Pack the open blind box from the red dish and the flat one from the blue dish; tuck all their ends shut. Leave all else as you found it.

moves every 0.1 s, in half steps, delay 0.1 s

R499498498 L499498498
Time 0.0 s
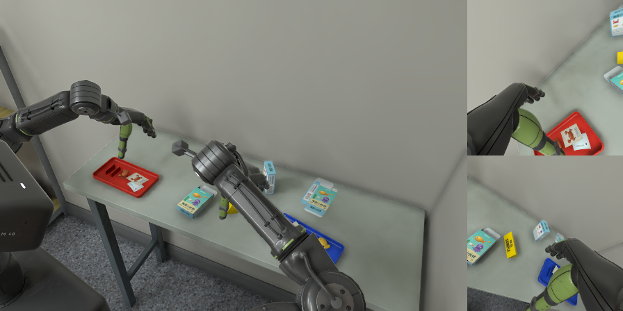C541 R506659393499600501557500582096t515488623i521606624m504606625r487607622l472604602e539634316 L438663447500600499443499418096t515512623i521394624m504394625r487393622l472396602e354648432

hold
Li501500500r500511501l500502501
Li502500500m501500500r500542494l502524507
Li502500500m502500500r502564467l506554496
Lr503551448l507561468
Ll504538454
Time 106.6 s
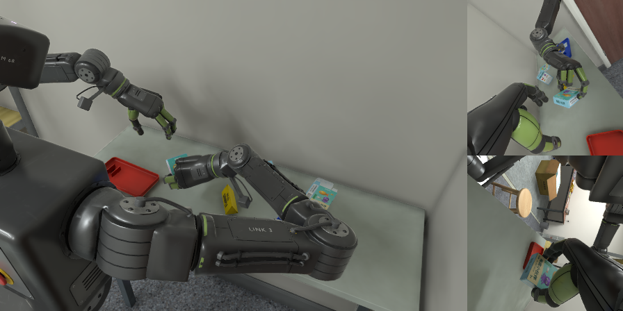C541 R469674429465559573410502456051t515514624i524580626m506580626r490543556l478542551e542634341 L450649444512598513403509522069t515495625i524411625m506411625r490460566l478461559e348613453

R484496525486534490500 L419500563493484505500
R484494525484534491500 L419504563493484505500
R484494525485534493500 L416508562493484505500
R484496525483534493500e487470553 L415510560494484506500
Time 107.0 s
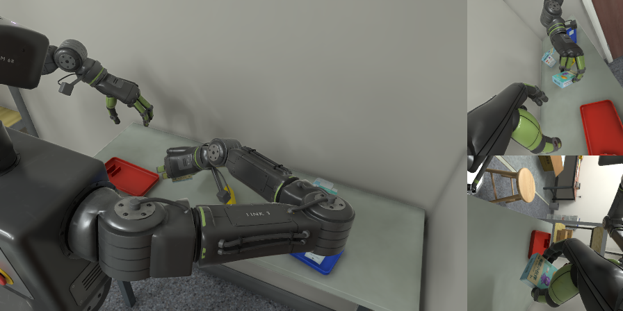C541 R467673435488569571402505479051t515514624i524580626m506580626r490543556l478542551e542627349 L432650458508599508401507509070t515496625i524411625m506411625r490460566l478461559e332613447

R482496528482534496500e482476557 L419510559494484506500
R484496531482534496500 L420512561493482505500
R486498531482534498500 L420514561493482505500
R484498533483536500500 L417514560493484505500
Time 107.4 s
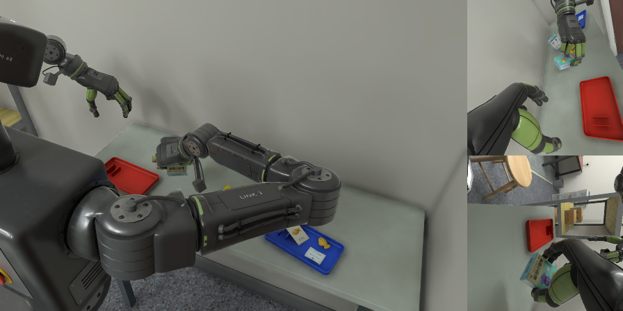C541 R464674441508578562400507503051t515514624i524580626m506580626r490543556l478542551e539622361 L414653472503600504400503496070t515496625i524411625m506411625r490460566l478461559e321614440

R484500533481534500500 L422514556494486506500
R484500533480532503500 L443510542
R485500535481532507500 L465506526499496503500
R485502535482532509500t502518497 L484500510
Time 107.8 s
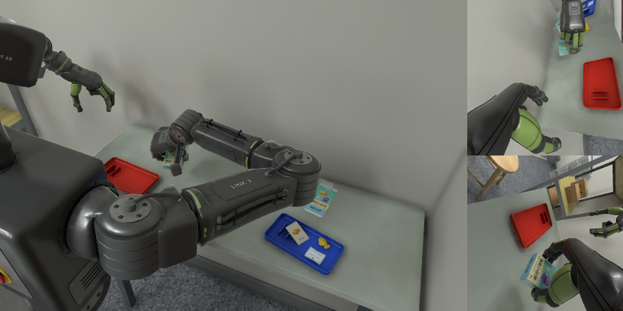C541 R460674449520587545404508527051t515514624i524580626m506580626r490543556l478542551e533623373 L399656483500600500401500488070t515496625i524411625m506411625r490460566l478461559e316615436

R485504535481530511500
R486506537480530516500 L502496495502500499500
R488508538483528517500
R489510536483526519500 L501498497
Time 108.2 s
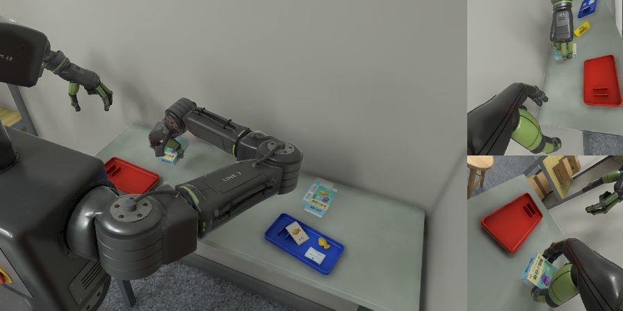C541 R457676457520594526412505548051t516514624i524580626m506580626r490543556l478542551e525624382 L398656484500600500401500487070t515496625i524411625m506411625r490460566l478461559e315615436

R489516534484524521500
R486532539488518519500
R483546542494512513500
R489546527498506507500
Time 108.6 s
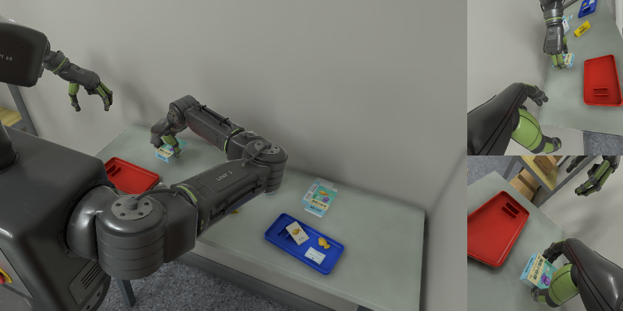C541 R454682465509599513421499561051t516514624i524580626m506580626r490543556l478542551e519629387 L398656484500600500401500487070t515496625i524411625m506411625r490460566l478461559e315615436

R495536510
R500518500e493504505
R501504497
hold
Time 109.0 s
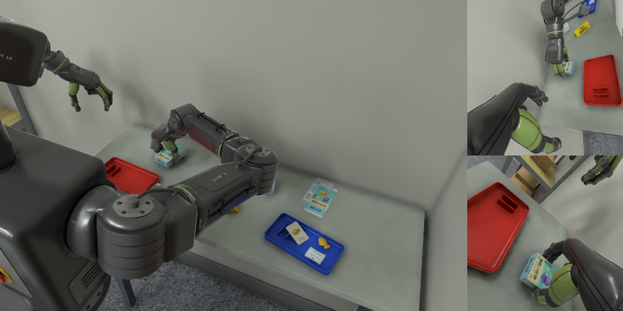C541 R452689468507599513422498562051t516514624i524580626m506580626r490543556l478542551e515633389 L398656484500600500401500487070t515496625i524411625m506411625r490460566l478461559e315615436

hold
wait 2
L503498497
L505496496
hold
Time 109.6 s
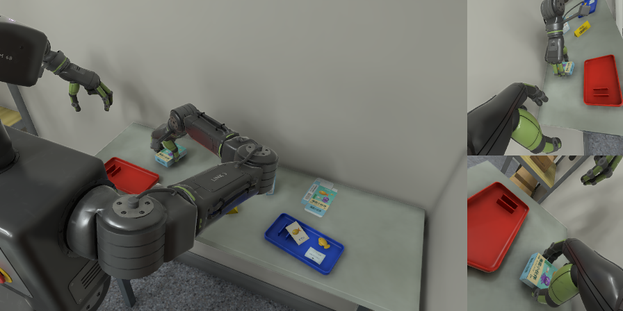C541 R452689468507599513422498562051t516514624i524580626m506580626r490543556l478542551e515633389 L398656484500600500401500487070t515496625i524411625m506411625r490460566l478461559e315615436

hold
hold
R502502495
R504508494500498500500
R503510497
